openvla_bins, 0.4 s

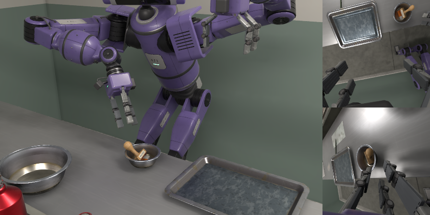R -119 43 1252, 28 93 -23, -33 32 89, 25. L 198 -174 1051, 1 93 38, -83 -20 52, 128. Camera 1366, -1 -93 -38

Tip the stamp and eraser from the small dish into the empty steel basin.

141 155 117 128 128 128 51 128 128 128 128 128 128 255
